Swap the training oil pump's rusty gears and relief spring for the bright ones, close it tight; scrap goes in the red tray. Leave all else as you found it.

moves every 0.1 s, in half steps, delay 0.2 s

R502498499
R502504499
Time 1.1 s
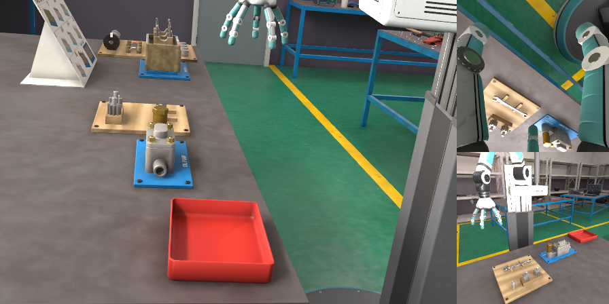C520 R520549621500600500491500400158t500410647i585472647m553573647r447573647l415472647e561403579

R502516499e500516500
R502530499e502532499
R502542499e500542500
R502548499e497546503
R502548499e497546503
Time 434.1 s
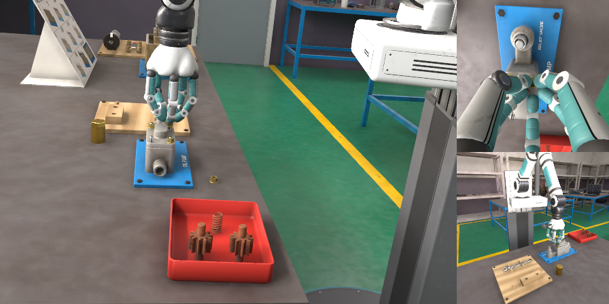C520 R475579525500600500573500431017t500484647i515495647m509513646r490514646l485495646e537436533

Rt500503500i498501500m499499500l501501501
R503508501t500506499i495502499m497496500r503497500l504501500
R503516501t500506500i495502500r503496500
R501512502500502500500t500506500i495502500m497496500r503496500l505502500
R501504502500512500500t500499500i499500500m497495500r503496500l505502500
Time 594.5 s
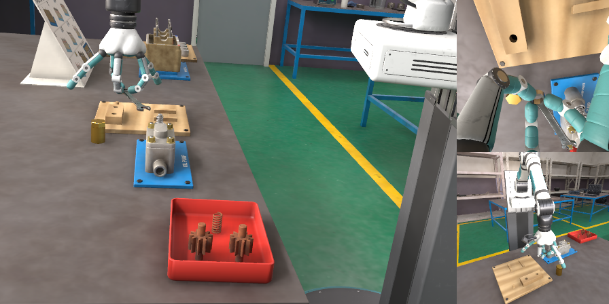C520 R441579560502600495561495421018t500493631i612464630m513519633r486516633l388464630e523455552

R468506474498468501500
R476520479498474501500
R488528486500484500500
R498532494
R501522502499500503500
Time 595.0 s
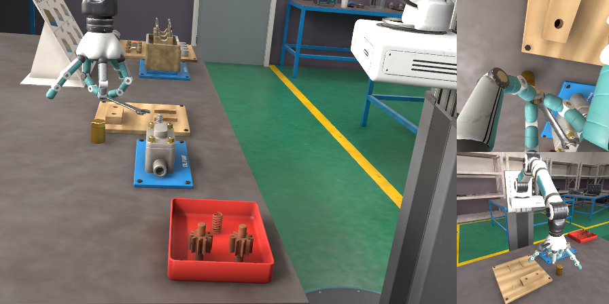C520 R432582553504600496582494443018t500493631i612464630m513519633r486516633l388464630e517465549

R503510503
hold
hold
hold
R504496498498496501500
R506496493498494501500
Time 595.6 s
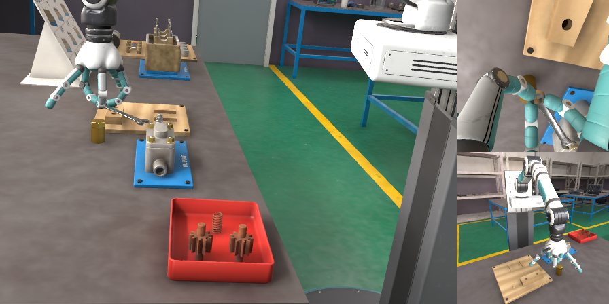C520 R431586553503600496583495444018t500493631i612464630m513519633r486516633l388464630e516469548

R510496494
R511498495
R508498499
hold
hold
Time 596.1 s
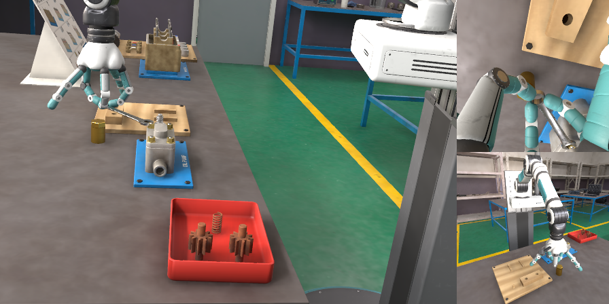C520 R433586551503600495584495446018t500493631i612464630m513519633r486516633l388464630e516467548

R506496500
R511496495
R513498495
R514498497
hold
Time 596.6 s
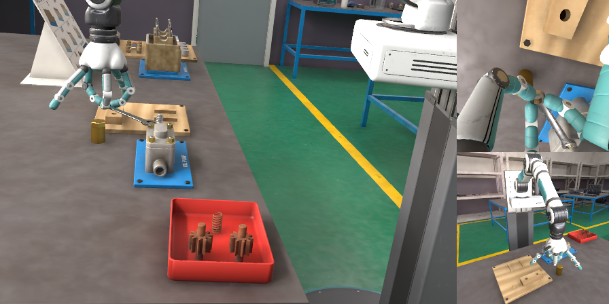C520 R434586551502600495584495446018t500493631i612464630m513519633r486516633l388464630e517466547

R506498500
hold
hold
R517498510499512498500
R530498525499526498500
R538498530500532500500
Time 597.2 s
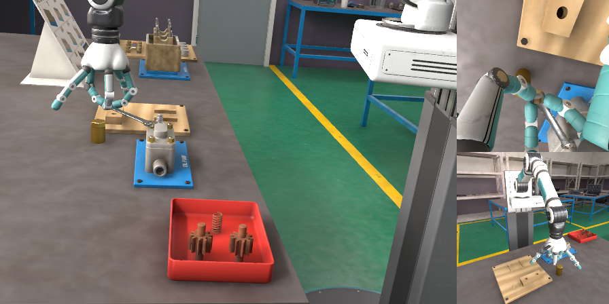C520 R435586551502600495584495446018t500493631i612464630m513519633r486515633l388464630e517465547

R539498527500532500500
R542498524499532498500
R541500522497530499500
R529500514497518499500
R515498505499506498500
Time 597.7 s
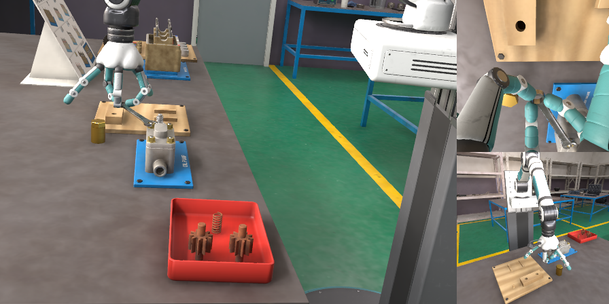C520 R443586557501600495566496425018t500493631i612464630m513519633r486515633l388464630e521458551

hold
hold
R500500496
R495500493499498498500
R494500496
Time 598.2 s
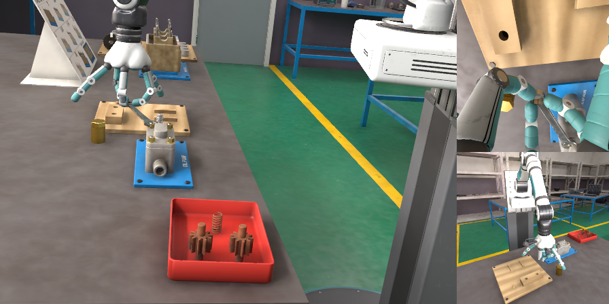C520 R446586559500600495560496420018t500493631i612464630m513519633r486515633l388464630e522456552

R496498500
R492496507
R487498516
R484498519
R485498517
